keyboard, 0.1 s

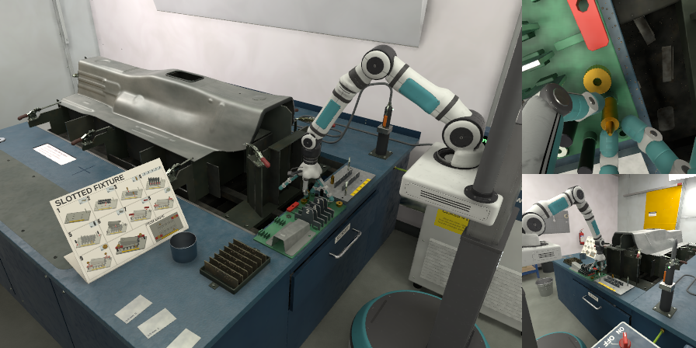R 204 943 1472, 0 100 0, 39 0 92, 24, tips 0 -20 146, 113 -37 129, 12 16 147, -12 16 146, -113 -36 129. Base. Camera 996, 0 50 87, 100 0 0

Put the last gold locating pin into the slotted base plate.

> x8
